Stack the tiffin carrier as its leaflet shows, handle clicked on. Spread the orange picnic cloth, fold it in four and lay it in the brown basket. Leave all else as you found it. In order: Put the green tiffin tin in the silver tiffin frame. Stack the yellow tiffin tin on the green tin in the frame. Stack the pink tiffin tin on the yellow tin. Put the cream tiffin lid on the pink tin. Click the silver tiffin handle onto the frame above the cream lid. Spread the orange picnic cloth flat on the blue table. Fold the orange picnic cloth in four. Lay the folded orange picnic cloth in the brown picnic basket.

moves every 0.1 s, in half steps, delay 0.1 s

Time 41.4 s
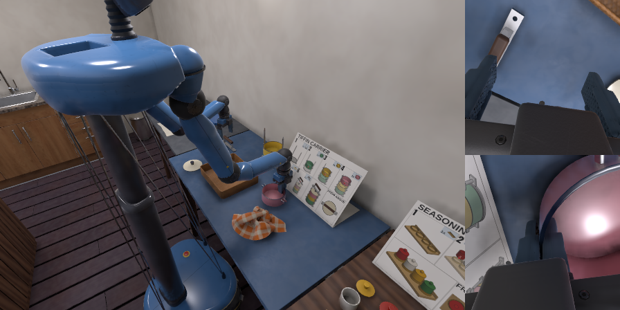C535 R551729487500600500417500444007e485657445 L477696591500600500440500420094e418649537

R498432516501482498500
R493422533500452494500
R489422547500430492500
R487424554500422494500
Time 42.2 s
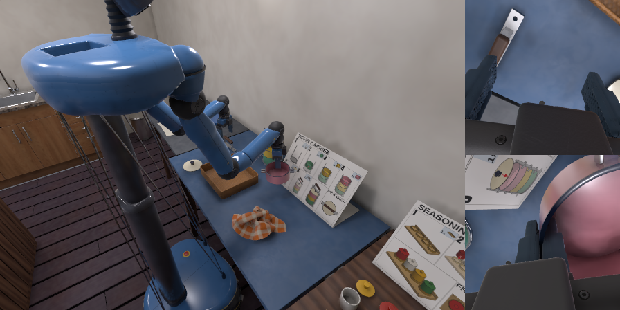C535 R547697505509600503488504401007e484656450 L477696591500600500440500420094e418649537

R485424558498422491500
R485426558498422491500
R487428554500426492500
R486434550500432494500
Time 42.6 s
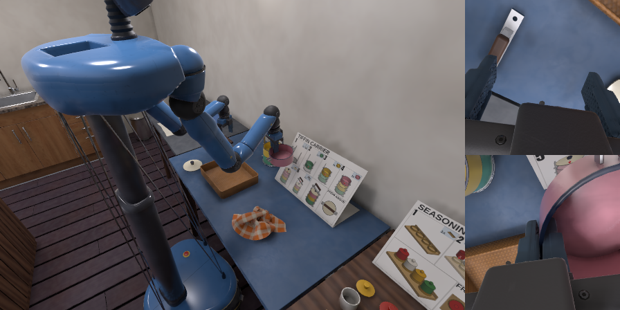C535 R545681518512599510547503412007e486653457 L477696591500600500440500420094e418649537

R488446540500444494500
R491458531499458496500
R495474519499474498500
R498488508
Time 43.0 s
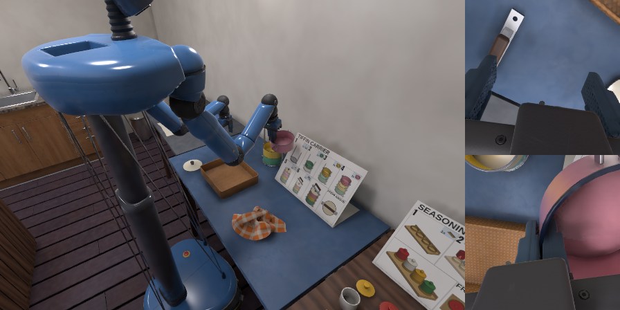C535 R543670527511598514578500437007e490649465 L477696591500600500440500420094e418649537

R500496500501498498500
hold
hold
hold
R496478520500476492500
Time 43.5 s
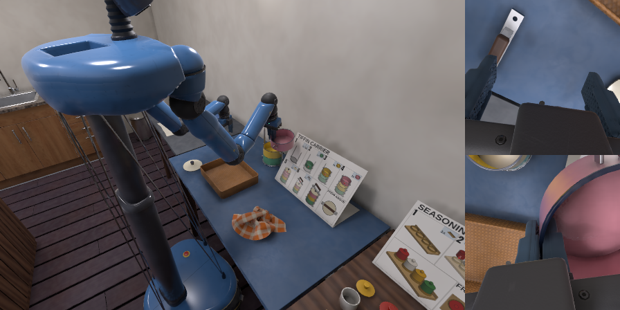C535 R543669527512598514578500438007e490649465 L477696591500600500440500420094e418649537

R495458540500448485500
R493454554496434484500
R491466562491428487500
R488488565483424495500
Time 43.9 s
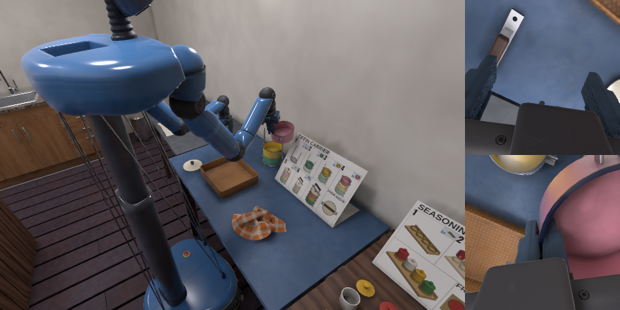C535 R542663534514597518594492467007e491645470 L477696590500600500440500420094e418649537

R486510563477424502500
R488530557476424506500
R489548547477426508500
R491556533484438506500
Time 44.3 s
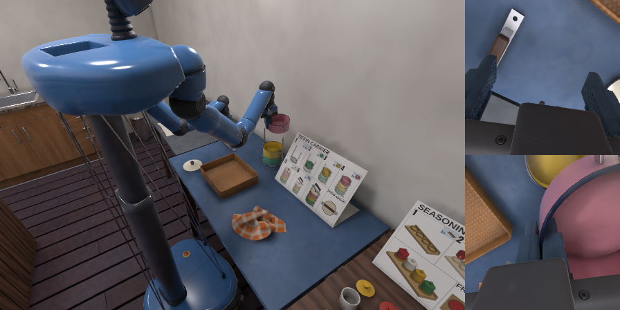C535 R540664549505600508596493527007e495635482 L477696591500600500440500420094e418649537

R493558523491456502500
R497560512498478501500
R499558502
R501548498
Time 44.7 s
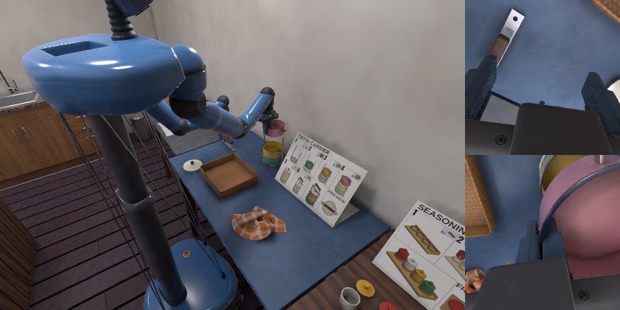C535 R538679555500600499581501559007e496630487 L477696591500600500440500420094e418649537

R501532498
R501516498501500498500
hold
hold
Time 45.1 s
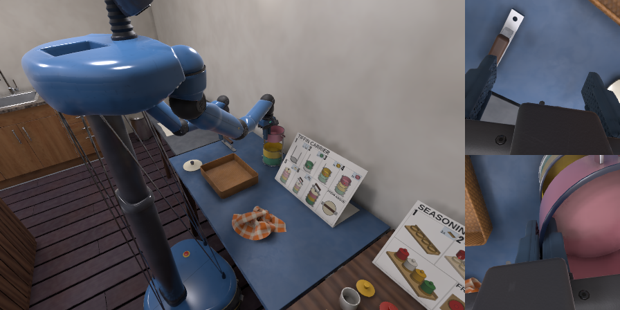C535 R538686554500600500581500558007e496630487 L477696591500600500440500420094e418649537

hold
R500502500
R500508500
R500510500502500501500
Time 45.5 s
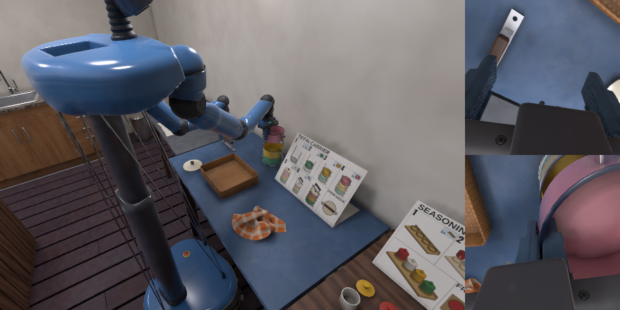C535 R538686554500600500581500558007e496630487 L477696591500600500440500420094e418649537

R501508498
R501508498
R500508500
R500504500501500498500
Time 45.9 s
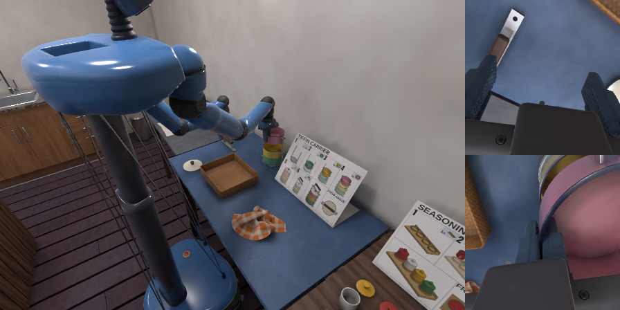C535 R538689554500600500581500558007e496630487 L477696591500600500440500420094e418649537

hold
R498498499
hold
R500502500
R500518500
